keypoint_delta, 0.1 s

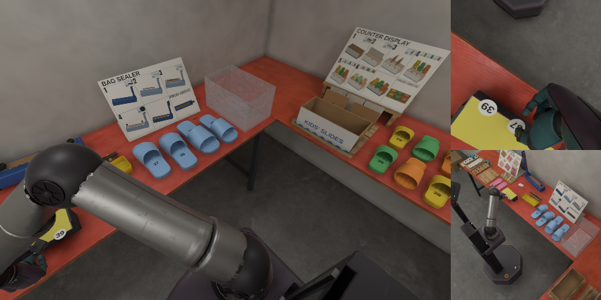R -565 672 184, -55 50 67, 32 87 -38, 12, tips 15 28 124, 15 65 126, 6 44 75, -10 40 66, -21 39 59. Base. Head -42 48. Camera 1526, 0 74 67, 100 0 0

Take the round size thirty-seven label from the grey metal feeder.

R496500505498496501501504497t499501501i500501500m500500500r500500500l500500500 B500500500
